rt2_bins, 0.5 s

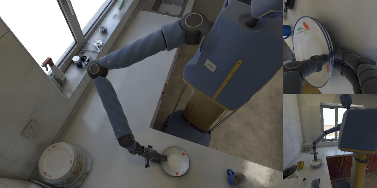R 566 36 33, -39 60 -69, 37 -58 -72, 6, tips 0 -14 175, 15 14 178, -15 15 178. Base. Camera 808 95 1253, -36 -37 -86, -69 73 -2

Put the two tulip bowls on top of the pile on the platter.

0 129 125 141 152 144 129 255 128 128 129 128 128 128 128 128 128 128 128 128
